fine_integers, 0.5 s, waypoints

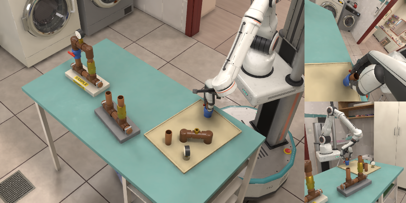R 410 144 78, 0 1 -100, -38 -92 0, 19, tips 21 45 176, 33 86 178, 8 86 177, -14 60 80, -31 60 73. Base. Camera 1128 1226 1397, -26 -65 -71, -93 36 0
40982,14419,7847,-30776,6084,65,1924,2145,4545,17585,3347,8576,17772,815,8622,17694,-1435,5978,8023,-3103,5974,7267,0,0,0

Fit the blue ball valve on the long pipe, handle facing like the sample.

43069,13629,12809,-30910,5331,76,458,2429,7373,16556,3104,7101,17273,812,7289,17117,-1428,6169,7928,-3031,5929,7275,8,-18,2
